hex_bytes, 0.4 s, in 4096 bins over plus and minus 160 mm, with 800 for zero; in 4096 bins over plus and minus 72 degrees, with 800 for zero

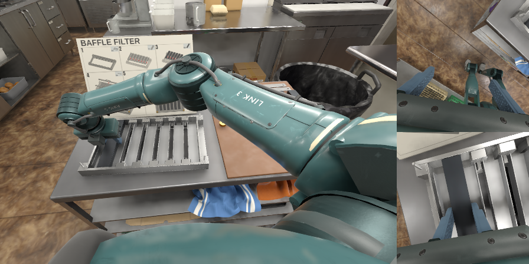R -295 458 400, -2 94 35, 100 0 7, 35. L -394 252 47, -1 100 0, 87 1 50, 110. Base. Head -30 46. Camera 491, 0 72 69, 100 0 0

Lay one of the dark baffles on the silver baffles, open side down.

7FC8008038017F6800969800800800800800800000800800800800800
